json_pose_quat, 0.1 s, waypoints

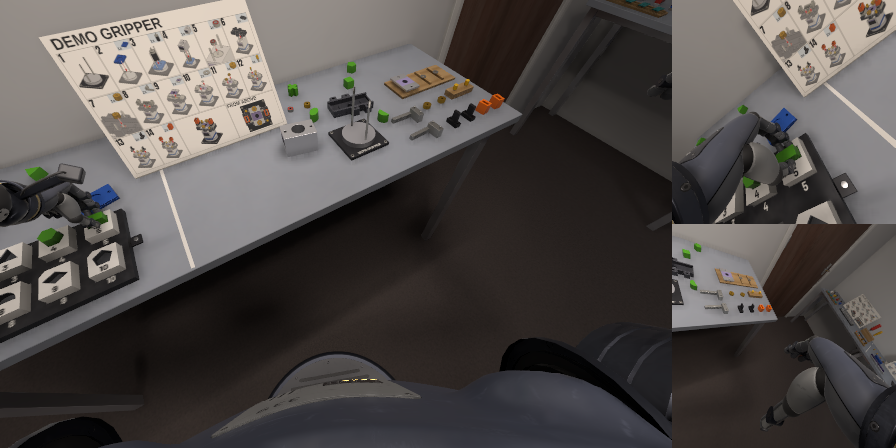R 340 -460 307, 0 0 -100, 87 -50 0, 96, tips 15 -12 123, 21 106 124, 4 106 125, -13 107 122, -28 104 102. L 506 438 48, 4 -1 -100, -93 -37 -3, 16, tips 15 -32 124, 24 -63 126, 7 -62 126, -10 -42 56, -22 -41 51. Base. Camera 119 -11 505, 54 -8 -84, -15 -99 0
{"right": {"position": [0.340, -0.460, 0.307], "rotation": [0.000, -0.866, -0.501, -0.002], "gripper": 0.096, "thumb": [0.015, -0.012, 0.123], "index": [0.021, 0.106, 0.124], "middle": [0.004, 0.106, 0.125], "ring": [-0.013, 0.107, 0.122], "little": [-0.028, 0.104, 0.102]}, "left": {"position": [0.506, 0.438, 0.048], "rotation": [0.006, -0.828, 0.560, -0.019], "gripper": 0.016, "thumb": [0.015, -0.032, 0.124], "index": [0.024, -0.063, 0.126], "middle": [0.007, -0.062, 0.126], "ring": [-0.010, -0.042, 0.056], "little": [-0.022, -0.041, 0.051]}, "base": [0.000, 0.000, 0.000]}

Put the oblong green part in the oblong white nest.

{"right": {"position": [0.341, -0.459, 0.307], "rotation": [0.001, -0.865, -0.501, -0.002]}, "left": {"position": [0.506, 0.438, 0.053], "rotation": [0.006, -0.828, 0.560, -0.021], "gripper": 0.029, "thumb": [0.015, -0.023, 0.124], "index": [0.024, -0.071, 0.126], "middle": [0.007, -0.071, 0.125], "ring": [-0.010, -0.041, 0.058], "little": [-0.022, -0.040, 0.053]}}
